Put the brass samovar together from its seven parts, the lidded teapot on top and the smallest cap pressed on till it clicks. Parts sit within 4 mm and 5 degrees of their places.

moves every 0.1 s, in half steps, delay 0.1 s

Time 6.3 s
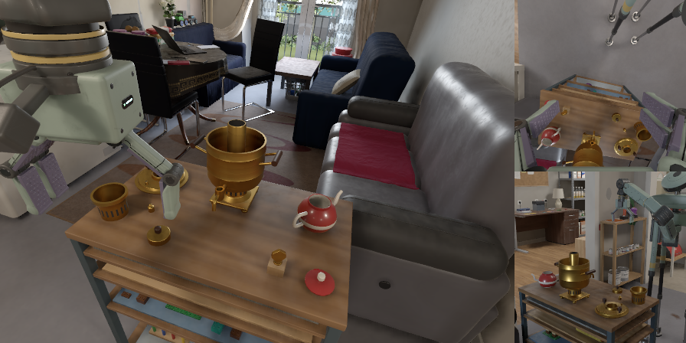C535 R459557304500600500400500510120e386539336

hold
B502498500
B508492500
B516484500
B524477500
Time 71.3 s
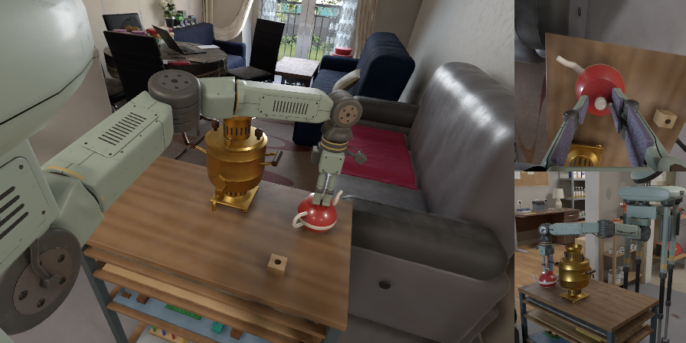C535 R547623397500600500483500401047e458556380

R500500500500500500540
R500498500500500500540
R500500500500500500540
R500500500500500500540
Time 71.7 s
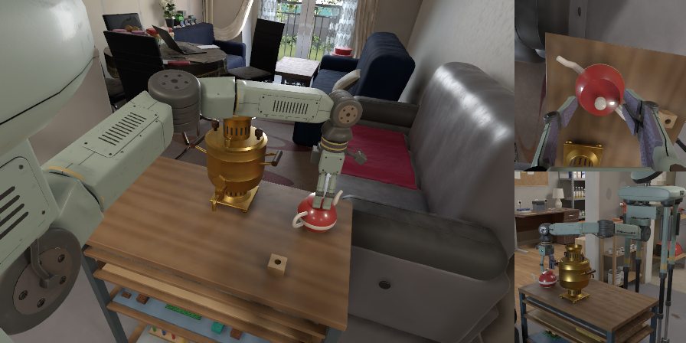C535 R547622397500600500483500401083e458556380

R500500500500500500537
hold
hold
hold
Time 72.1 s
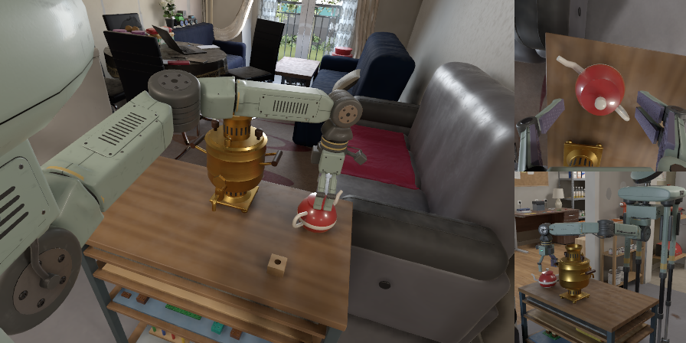C535 R547622397500600500483500401118e458556380

hold
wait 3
R501518502
R501538502
R501554502
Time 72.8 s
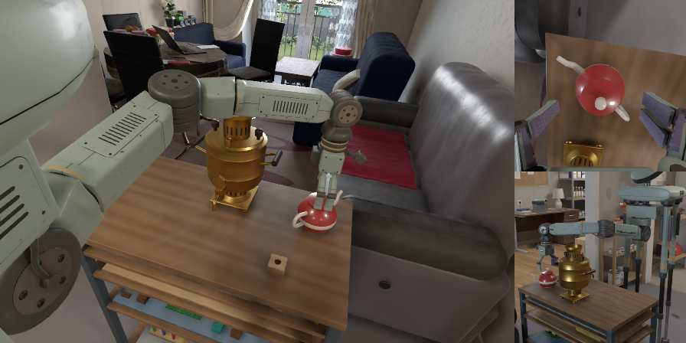C535 R547625398500600500483500401120e459558381

R501554502
R502556499
R500554500
R500548500
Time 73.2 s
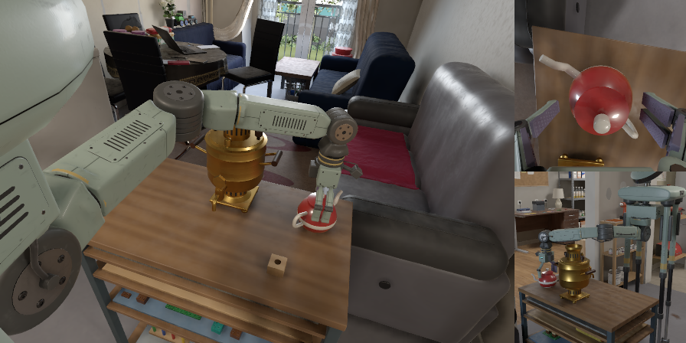C535 R548636398500600500483500402120e460564381

R500536500
R500518500
hold
R498500501
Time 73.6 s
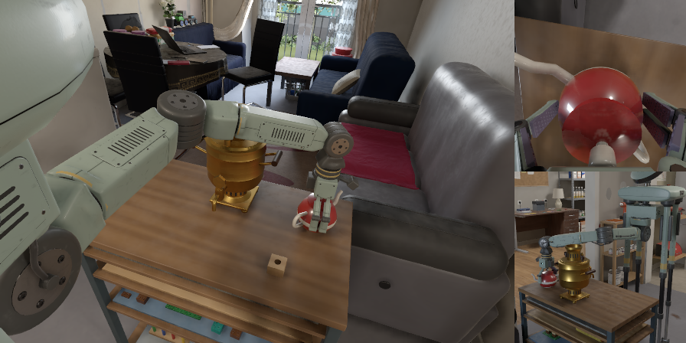C535 R548643398500600500483500401120e460566381

R498500501500500500479
hold
hold
hold
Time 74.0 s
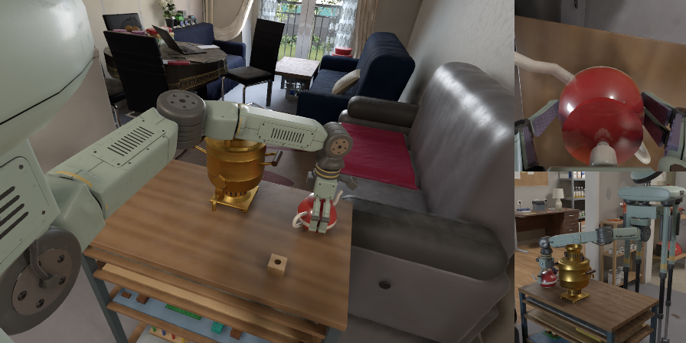C535 R548642398500600500483500402113e460566381

R500500500
hold
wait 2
R502476499
R503448497
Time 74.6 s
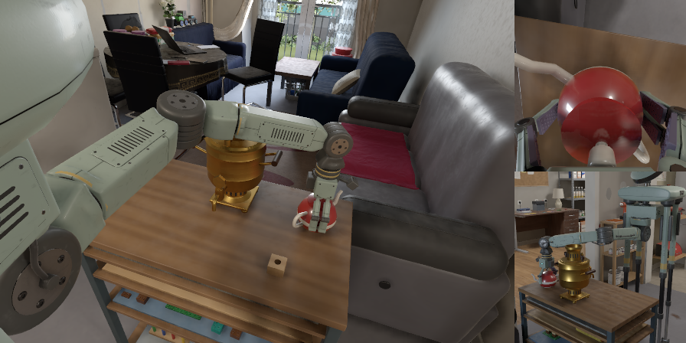C535 R547642398500600500483500402112e460566381

R503414497500506500500
R499394496500516500500
R490388498500526500500
R483386501500534500500
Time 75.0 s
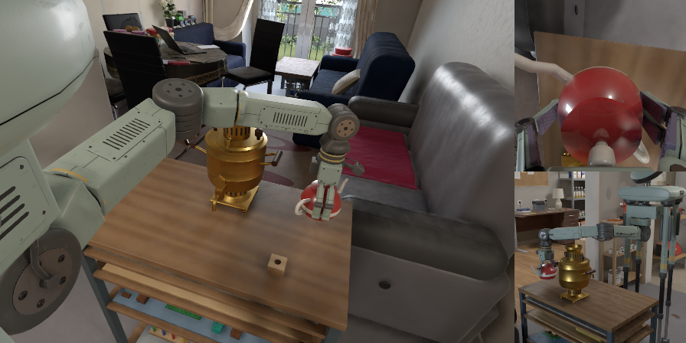C535 R548625397500600500475500403112e458556380

R475392505498536501500
R468392508498538501500
R461398512500538500500
R453398516500538500500
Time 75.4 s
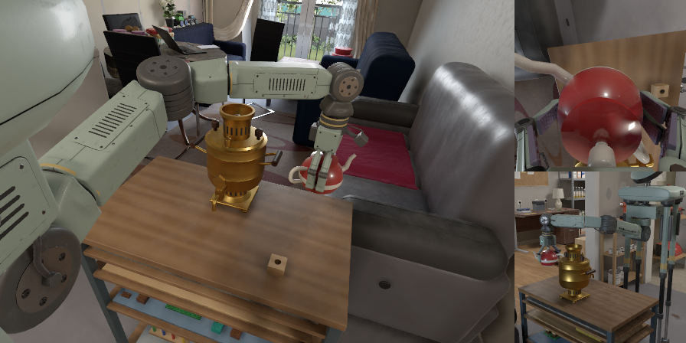C535 R542602398500600500451500413112e452546379

R447404518500536500500
R441406523500538500500
R435410525500538500500
R432416528498538501500
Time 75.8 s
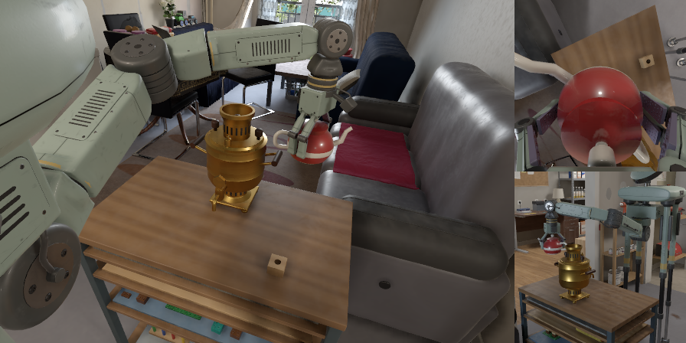C535 R530583402501600500429500430112e443539379

R429422531498536501500
R424428534501534502500
R419436537501526502500
R414444538500516500500
